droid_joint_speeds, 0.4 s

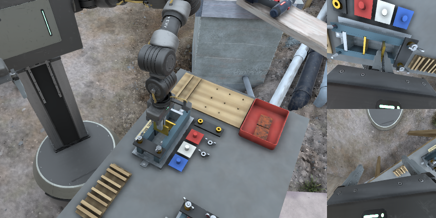R joints 142 20 -113 133 -53 33 -156, 362 -136 1138, 0 0 -100, 0 100 0, 110. L joints 106 34 -119 98 -69 10 1, 544 279 945, 0 0 -100, 46 -89 0, 5. Torso joints 744. Base. Camera 1036 -23 1716, -54 35 -76, 53 85 1

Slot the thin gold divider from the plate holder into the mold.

[0.00, 0.00, 0.00, 0.00, 0.00, 0.00, 0.00, 0.00, -0.05, -0.01, -0.01, -0.02, 0.03, -0.03, -0.01, 1.00, 0.000, 0.000, 0.000, 0.000]
